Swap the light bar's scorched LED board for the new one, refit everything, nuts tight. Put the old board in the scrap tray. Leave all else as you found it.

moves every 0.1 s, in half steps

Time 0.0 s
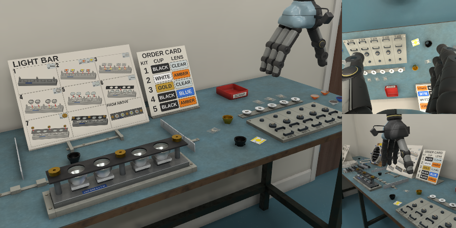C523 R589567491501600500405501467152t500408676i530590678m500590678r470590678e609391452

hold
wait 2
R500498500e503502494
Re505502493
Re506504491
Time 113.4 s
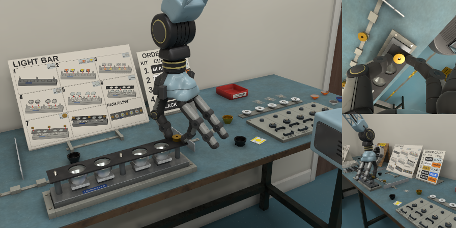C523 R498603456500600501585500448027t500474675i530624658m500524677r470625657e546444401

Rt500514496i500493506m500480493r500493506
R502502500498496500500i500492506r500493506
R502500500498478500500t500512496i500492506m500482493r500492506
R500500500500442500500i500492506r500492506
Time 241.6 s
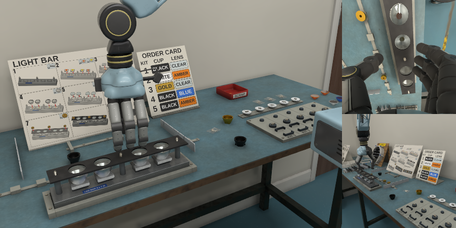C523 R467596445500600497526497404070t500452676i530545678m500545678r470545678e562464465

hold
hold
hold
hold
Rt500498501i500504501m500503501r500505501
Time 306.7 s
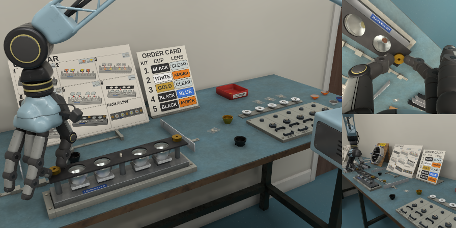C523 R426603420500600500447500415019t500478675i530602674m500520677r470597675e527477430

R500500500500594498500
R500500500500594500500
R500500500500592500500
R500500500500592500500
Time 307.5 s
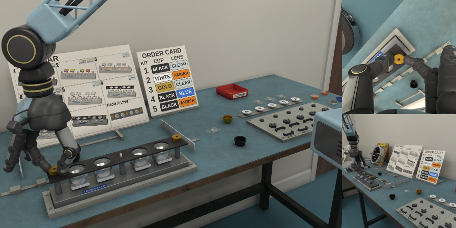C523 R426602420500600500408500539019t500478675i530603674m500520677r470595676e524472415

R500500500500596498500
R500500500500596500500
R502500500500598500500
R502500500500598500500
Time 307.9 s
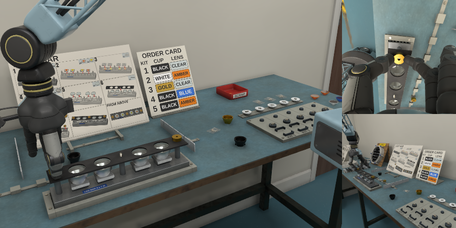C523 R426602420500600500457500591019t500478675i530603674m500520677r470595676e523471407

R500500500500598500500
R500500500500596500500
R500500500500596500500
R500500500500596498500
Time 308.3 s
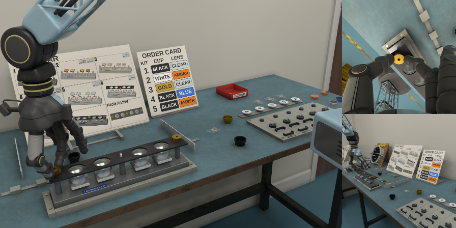C523 R426602420500600499528501596019t500478675i530603674m500520677r470595676e522471398

R502500500500596498500
R500500500502594500500
R500500500502592500500
R500500500500592500500
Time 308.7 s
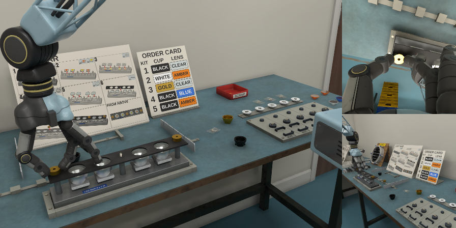C523 R426602420500600500584500555019t500478675i530603674m500520677r470595676e520473390

R500500500500594498500
R500500500500594498500
R500500500500578500500
R500500500500542500500
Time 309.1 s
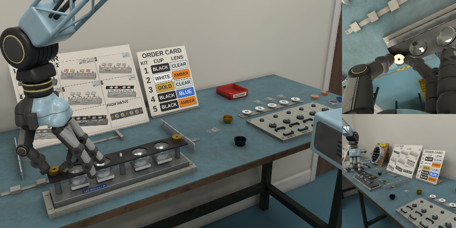C523 R426602420500600500600500496019t500478675i530603674m500520677r470595676e519475383

hold
Rt500511496m500483494r500499500
Rm500482493
Rt500507498i500503498m500489497
R500498500t500501500i500501500m500498500r500501500
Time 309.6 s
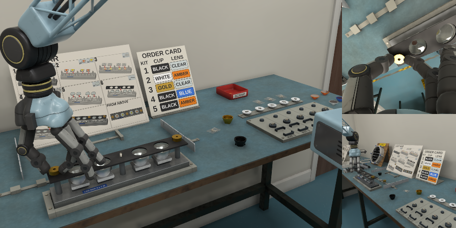C523 R426602420500600500600500495020t500478675i530602674m500521677r470594676e519475382

R500496500t500499500m500501500
hold
R502498500t500499499m500500499
R502498500500496500500m500500499
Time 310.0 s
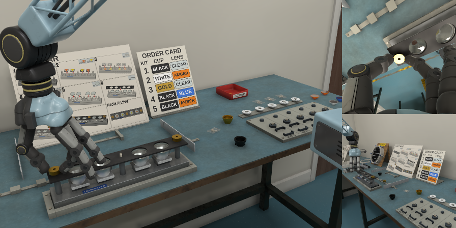C523 R426602420500600500600500495023t500476675i530603673m500523677r470595676e519475382

R502498500500480500500t500495500i500503498m500504500r500505497
R500500500500446500500t500493500i500512492m500506500r500516491
R500500502500418502500t500494501i500516489m500505501r500517491
R500498500500408502500i500515488r500516490
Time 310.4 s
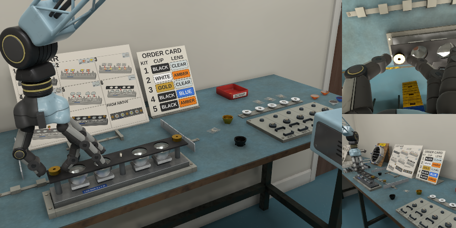C523 R426602420500600500592500539034t500470675i530615665m500528678r470611668e520474386

R502498500500408500500i500510491r500515489
R502498500500406500500i500508493r500511491
R500500500500406502500i500509492r500508493
R502498500500406502500
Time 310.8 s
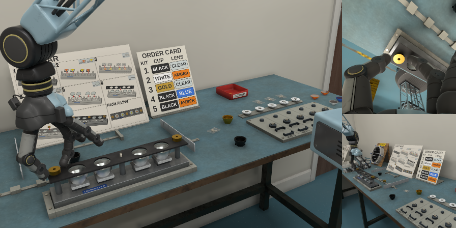C523 R426602420500600500545500589035t500470676i530621660m500528678r470623658e521472394

R502498500500406500500i500505496r500502498
R500500500500404500500i500504497
R500500500500404502500i500502498
R502498500500404502500
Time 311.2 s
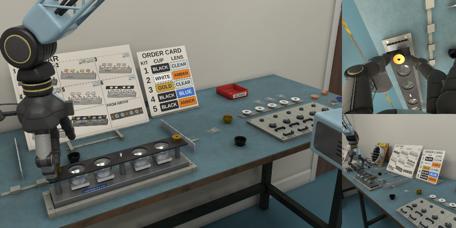C523 R426602420500600500475500597035t500470676i530624658m500528678r470624657e522471402

R502498500500404500500
R500500500500402500500i500502498
R500500500500402500500
R502498502500404500500
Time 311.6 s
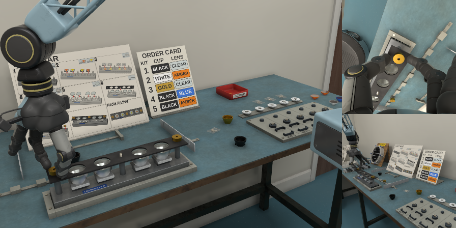C523 R426602420500600500416500554035t500470676i530623659m500528678r470624657e524471411

R502498500500404500500
R500500500498406500500
R500500500498408500500
R502500502500408500500
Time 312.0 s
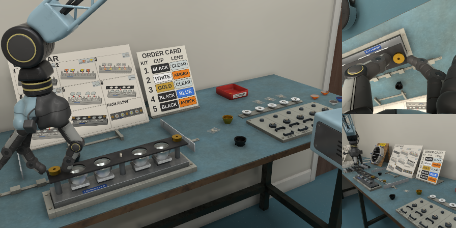C523 R426602420500600500401500487035t500470676i530623659m500528678r470624657e525473419

R502500500500408502500
R500500500500408502500
R500500500500408500500
R500500500500406500500
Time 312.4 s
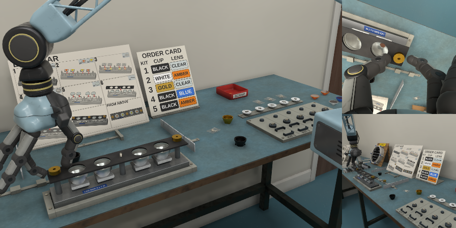C523 R426602419500600500433500426035t500470676i530623659m500528678r470624657e526475427

R500500500500406500500
R502498502500408502500
R500498500500408502500
R502500500500408500500
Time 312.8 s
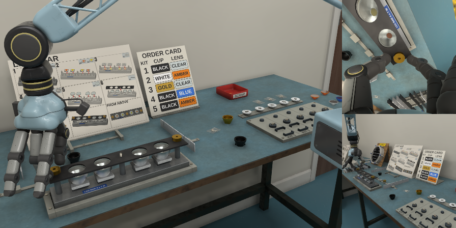C523 R426602420500600500497500400035t500470676i530623659m500528678r470624657e527479434

R500502500500410500500
R500500502500410502500
R502498500500410502500
R502500500502412502500
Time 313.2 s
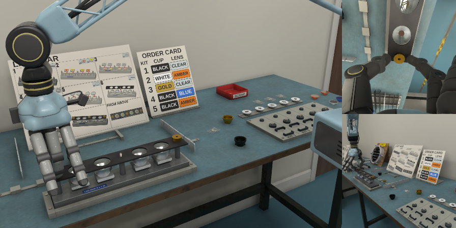C523 R427602420500600500560500420035t500470676i530623659m500528678r470624657e528483441

R500500500502412500500
R500500500500412500500
R500500500500412500500e504530535
R502500500500410502500e507552556
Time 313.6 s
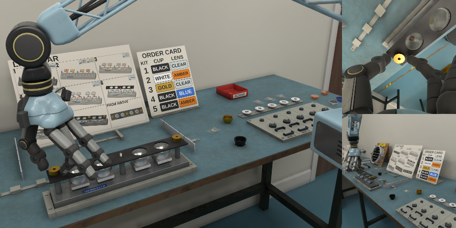C523 R426602420500600500597500475035t500470676i530623659m500528678r470624657e529488447

R502502500500408502500e508580572
R501500504500432500500e507572558
R500500502500470500500
hold
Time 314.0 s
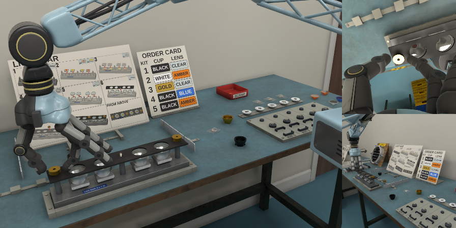C523 R426602420500600500599500515035t500470676i530623659m500528678r470624657e531500458

R500500498
hold
hold
R500500500t500502500i500502498m500498500
R500504500t500505500m500495500
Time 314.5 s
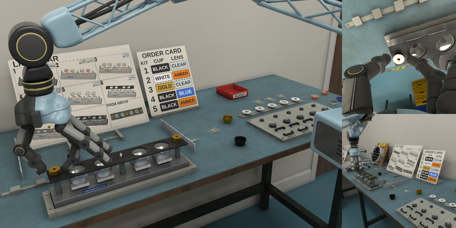C523 R426602420500600500599500514035t500470676i530623659m500528678r470624657e530500458

hold
Rt500505500m500495500
Rt500505500m500495500
Rt500504500m500495500
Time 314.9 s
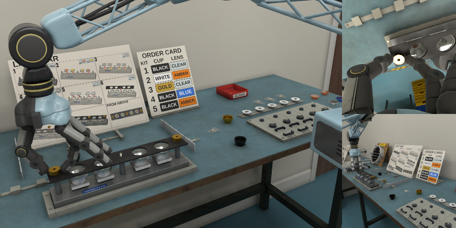C523 R426603420500600500599500514025t500475676i530622660m500523678r470624657e530501458

R502498500500504500500t500502500m500496499
R502500500500512500500t500506498i500499500m500489496r500497503
R500500498500540500500t500511496i500496503m500483493r500494505e497460471
R500500498500570500500t500513495i500493506m500480492r500492506e494434448
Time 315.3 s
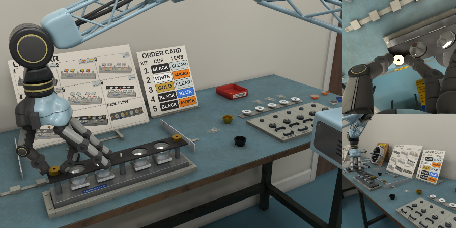C523 R427603420500600500600500500021t500476676i530617663m500521677r470622659e530497455

R500496498500586500500t500513495i500494505m500480492r500492506
R500498500500590500500t500514495i500495503m500479492r500492506
R500498500500590498500i500496503r500492505
R500498500500588498500i500498502r500492505
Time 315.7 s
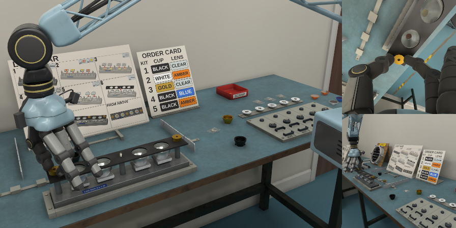C523 R427603420500600500579500439019t500478675i530608671m500520677r470612666e529488447

R500498500498588500500t500513495r500492505
R500498500500588500500r500493504
R500498500500588500500i500498501r500493504
R498498500500590500500i500496502r500493504
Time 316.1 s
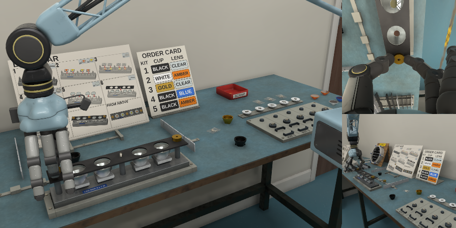C523 R427603420500600500525500403019t500478675i530608670m500520678r470603672e528483441

R500498500500592500500e496484475
R498498500500592498500i500496502r500494503
R498498502498592500500i500495503r500495503
R500498502500592500500
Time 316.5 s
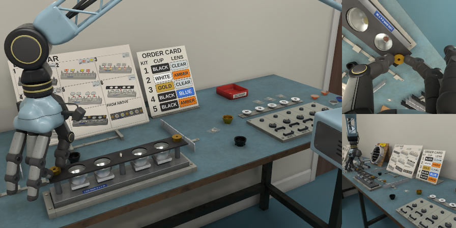C523 R426603419500600500457500410019t500478675i530603673m500520678r470596675e527480435

R500498502500592500500
R500498502500592498500
R500498502500592500500
R500498500500594500500
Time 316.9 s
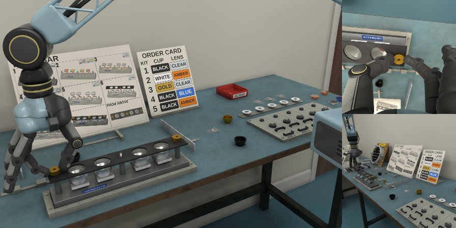C523 R426603419500600500409500458019t500478675i530600675m500520678r470595677e526476427

R500498500500594500500
R500500502500592500500
R500498502500592500500
R502498502500594498500
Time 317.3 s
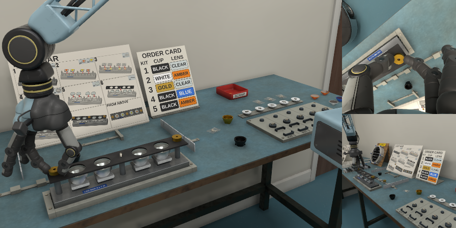C523 R426603419500600500404500526019t500478675i530600675m500520678r470594677e525473419

R502500500500596498500
R502500500500596500500
R502498500500596500500
R502500500500596500500
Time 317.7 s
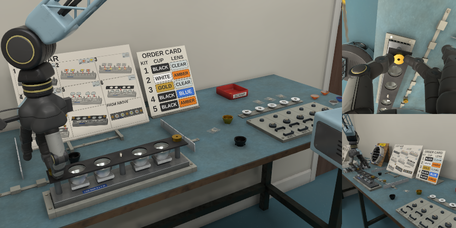C523 R426603420500600500445500584019t500478675i530600675m500520678r470594677e523472411

R502500500500596500500e495496467
R502498500500598500500
R502500500500598498500
R502500500500596498500
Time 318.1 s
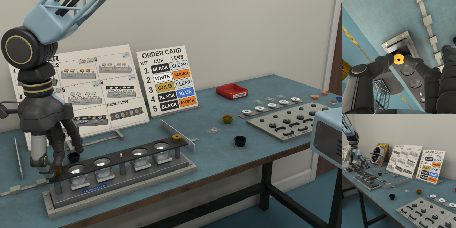C523 R426603420500600500515500599019t500478675i530600675m500520678r470594677e522471403

R502500500500596500500
R502500500500596500500
R500500498500596498500
R500500498500596498500
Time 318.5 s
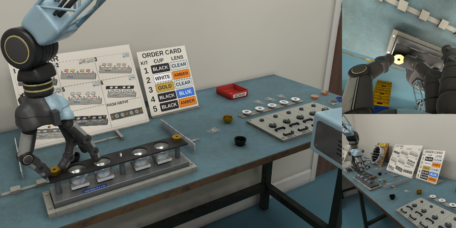C523 R426603420500600499577500564019t500478675i530600675m500520678r470594677e521472395

R500500498502596500500
R500500500502594500500
R500500500500576500500
R500500500500538500500
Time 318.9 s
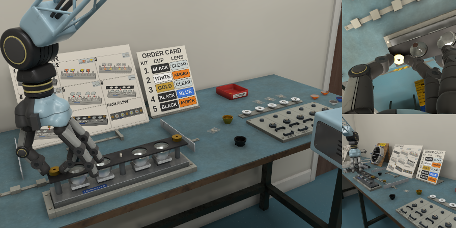C523 R426602420500600500600500503019t500478675i530600675m500520678r470594677e520474387

R500498500500510500500
hold
Rt500512496m500481493
Rt500506498m500489497
R500496500t500501500m500499500
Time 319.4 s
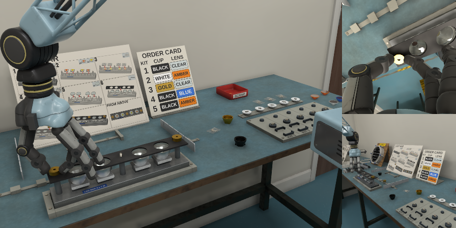C523 R426602420500600500600500498020t500477675i530600675m500521678r470594677e520474386

Rt500499500m500500499
R500496498500498500500m500500499
Rt500499499m500500499
R500498500500496500500t500499500
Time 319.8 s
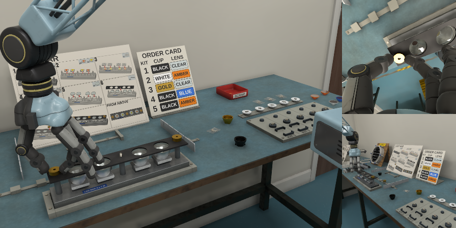C523 R426602419500600500600500499023t500476675i530600675m500522678r470594677e520473386

R500500502500478500500t500495500m500504500
R502500500500442500500t500494500i500512492m500507500r500515492
R502498500500416500500i500518488m500508500r500520488
R502498502500408500500t500497500i500519487m500504500r500521487
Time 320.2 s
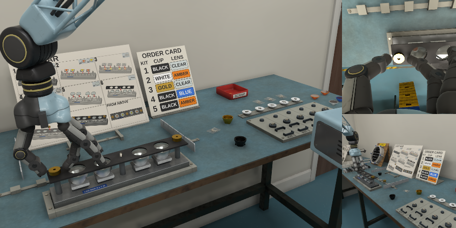C523 R426602420500600500590500544035t500471675i530612667m500529678r470609669e520472390

R500500500500406502500i500514489m500501500r500516489
R500500500500406502500i500509493m500499500r500512491
R500498500500404500500r500507494
R500498500500404500500t500499500i500503497
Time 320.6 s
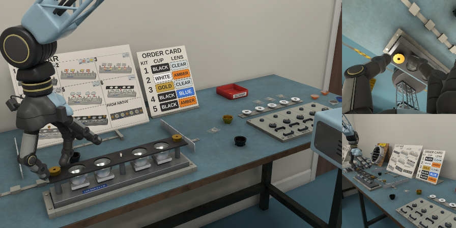C523 R426602420500600501539499592035t500470675i530624657m500529678r470623659e522471398

R500500500500402500500
R502500500500402502500i500501499r500504497
R502500500498404502500i500503497
R502498500498404500500i500503497r500503497
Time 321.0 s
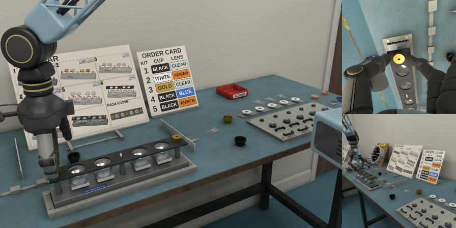C523 R426602420500600500467500594036t500470675i530621660m500529678r470624657e523471407

R502498500500404500500i500504496
R500500500500404500500
R500500500500404500500i500505496
R500500502500406500500e507510546
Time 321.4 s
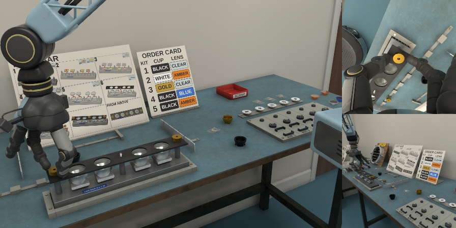C523 R426602420500600500413500549036t500470675i530623659m500529678r470625657e524472415

R502500500500408502500i500504496
R502500500500408502500i500501499
R500498500500408500500
R500498500500408500500
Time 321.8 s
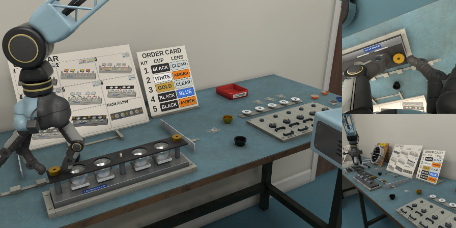C523 R426602420500600500401500490036t500470675i530625657m500529678r470625657e526474424

R502500502500408500500
R502500500500406500500
R500500500500406500500
R500500500500408500500
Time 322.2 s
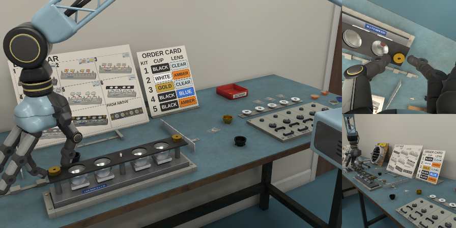C523 R426602420500600500431500428036t500470675i530625657m500529678r470625657e527477431

R500500500500408500500
R502500500500408500500
R500500500500410502500
R500498500500412502500
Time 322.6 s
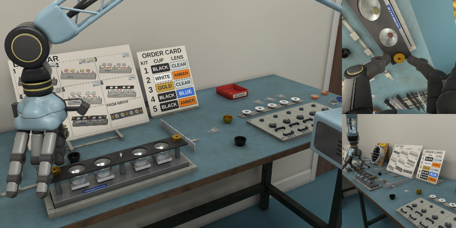C523 R426602420500600500501500400036t500470675i530625657m500529678r470625657e528481438

R502500500500412500500e504524535
R502500500500412500500
R500500502500412502500
R500500500500410502500
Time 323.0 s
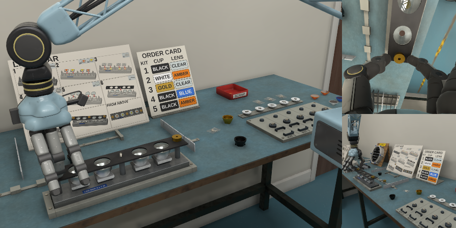C523 R426602420500600500563500422036t500470675i530625657m500529678r470625657e529486445

R500500500500410500500
R502502500500412500500e504540537
R500500498500412502500e508568562
R502500502500412502500e508592572
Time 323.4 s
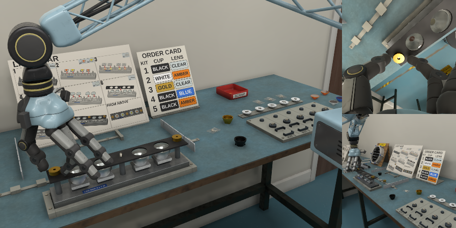C523 R426602419500600500598500479036t500470675i530625657m500529678r470625657e530495454

R502500502500412502500e507606568
R500500502502432500500e505588545
R500500502502466500500
hold
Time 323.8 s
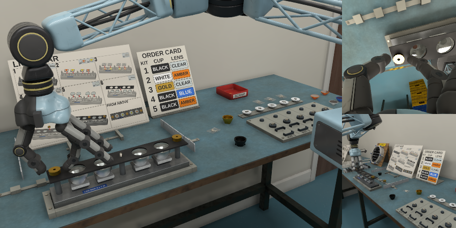C523 R426602420500600500598500519036t500470675i530625657m500529678r470625657e531511464

hold
hold
R500502500t500502500m500497500
Rt500506500m500494500
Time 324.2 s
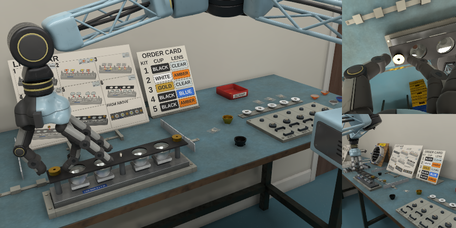C523 R426603420500600500598500518034t500470675i530625657m500528678r470625657e531511463

R502502500500502500500t500509500m500496500
Rt500504500m500496500
Rt500504500m500496500
Rt500498500m500496500
